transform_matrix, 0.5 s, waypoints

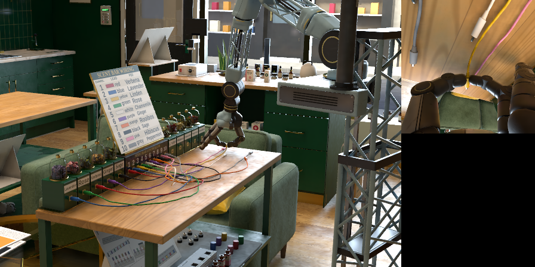R 696 -140 905, 19 -10 -98, 73 68 7, 3, tips 0 -15 157, 30 108 170, 0 11 160, -30 106 171. Base. Camera -1014 1937 1569, 65 -73 -22, -74 -67 2
matrix: -0.660 0.728 0.185 0.696 0.725 0.682 -0.096 -0.140 -0.196 0.071 -0.978 0.905; gripper: 0.003; thumb: 0.000 -0.015 0.157; index: 0.030 0.108 0.170; middle: 0.000 0.011 0.160; ring: -0.030 0.106 0.171
base: 0.000 0.000 0.000

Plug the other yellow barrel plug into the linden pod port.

matrix: -0.661 0.728 0.183 0.696 0.725 0.682 -0.097 -0.140 -0.195 0.069 -0.978 0.925; gripper: 0.000; thumb: 0.000 -0.008 0.153; index: 0.030 0.104 0.173; middle: 0.000 -0.001 0.153; ring: -0.030 0.098 0.176
